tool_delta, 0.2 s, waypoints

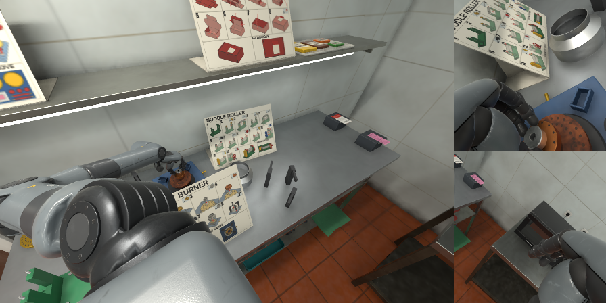R 567 182 -84, 0 100 0, 81 0 58, 96, tips 17 -13 122, 29 106 123, 6 107 125, -18 107 121. L -243 648 561, -1 100 1, -67 0 -74, 26, tips 15 -27 123, 26 -71 125, 6 -67 125, -13 -42 57. Base. Head 54 43. Camera 768, 0 68 73, 100 0 0

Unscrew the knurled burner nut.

R500500500t500500500 L499500500499500533510t501505500i500496500m500493499r500501507 B500500500
